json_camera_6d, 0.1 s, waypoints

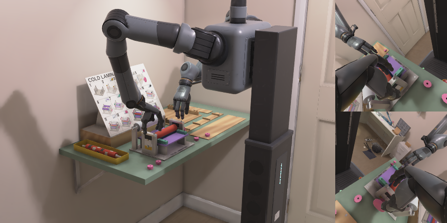R 77 11 2118, -1 95 30, -41 27 -87, 58, tips 17 8 124, 27 82 125, 6 81 125, -13 40 66. L -68 78 1927, 0 95 32, -77 20 -60, 57, tips 17 -9 124, 27 -82 125, 6 -82 124, -13 -40 67. Base. Camera 799, 0 -95 -31
{"right": {"position": [0.077, 0.011, 2.118], "rotation": [0.913, 0.130, -0.387, -0.408, 0.271, -0.872], "gripper": 0.058, "thumb": [0.017, 0.008, 0.124], "index": [0.027, 0.082, 0.125], "middle": [0.006, 0.081, 0.125], "ring": [-0.013, 0.040, 0.066]}, "left": {"position": [-0.068, 0.078, 1.927], "rotation": [0.633, 0.251, -0.733, -0.774, 0.202, -0.600], "gripper": 0.057, "thumb": [0.017, -0.009, 0.124], "index": [0.027, -0.082, 0.125], "middle": [0.006, -0.082, 0.124], "ring": [-0.013, -0.040, 0.067]}, "base": [0.000, 0.000, 0.000]}

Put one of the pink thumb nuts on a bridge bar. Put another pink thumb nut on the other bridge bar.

{"right": {"position": [0.090, 0.013, 2.117], "rotation": [0.972, 0.071, -0.224, -0.235, 0.300, -0.925], "gripper": 0.042, "thumb": [0.017, 0.018, 0.124], "index": [0.027, 0.077, 0.125], "middle": [0.006, 0.076, 0.125], "ring": [-0.013, 0.040, 0.067]}, "left": {"position": [-0.063, 0.085, 1.912], "rotation": [0.481, 0.271, -0.834, -0.877, 0.157, -0.455], "gripper": 0.042, "thumb": [0.017, -0.019, 0.124], "index": [0.027, -0.077, 0.125], "middle": [0.006, -0.077, 0.124], "ring": [-0.013, -0.040, 0.067]}, "base": [0.000, 0.000, 0.000]}
